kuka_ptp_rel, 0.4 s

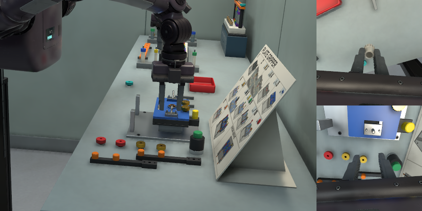R joints 120 29 -121 90 -74 25 43, 534 -171 113, 0 0 -100, 97 24 0, 36. L joints 147 53 -136 110 -82 30 116, 441 304 183, 0 0 -100, -35 -94 0, 17. Torso joints 678. Base. Camera 652 -1411 525, -12 94 -32, 99 14 6

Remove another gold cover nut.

R: PTP_REL {A1 -1.82, A2 -15.46, A3 1.56, A4 -11.12, A5 1.05, A6 5.21, A7 51.53}
L: PTP_REL {A1 0.29, A2 -0.01, A3 0.08, A4 0.01, A5 -0.27, A6 0.21, A7 -0.08}
L: GRIP(0.0)
SET_torso({t1 -2.0})
